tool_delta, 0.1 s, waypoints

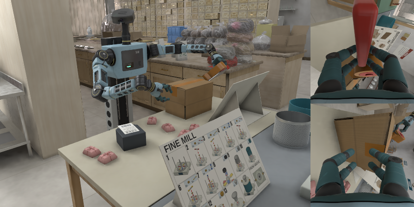R 60 439 1435, 67 50 55, 38 -87 32, 31, tips 19 -25 131, 19 23 131, -19 23 130, -19 -23 131. L 487 370 1820, 25 58 -77, 49 -76 -42, 15, tips 20 15 130, 19 -16 130, -19 -16 130, -19 15 131. Base. Camera 1396, -1 33 95, 100 3 0

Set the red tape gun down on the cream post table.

R500500500500500500504t500498501i500503501m500504501r500497501 L497444531523512442485t499472485i497538476m498541471r497463475 B500500500
